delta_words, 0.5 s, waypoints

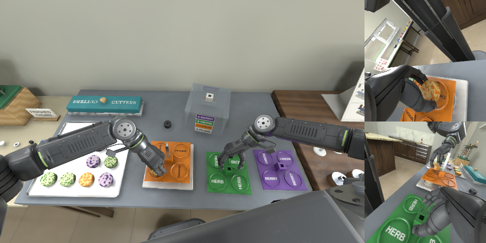R 187 597 227, -3 88 -47, -100 0 6, 53, tips 12 6 104, 20 72 106, 6 72 105, -9 34 55, -18 34 49. L -97 568 215, 9 99 11, -75 0 66, 43, tips 12 -12 105, 20 -68 106, 5 -68 106, -8 -35 51, -18 -33 47. Base. Camera 655, 0 80 60, 100 0 0

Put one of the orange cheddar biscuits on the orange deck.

R right 0t500500500i500500500m500500500r500500500l500500500 L left 1 down 20 away 2 tipaway 0 close 15t500496500i500502500m500502500r500501501l500500500 B500500500
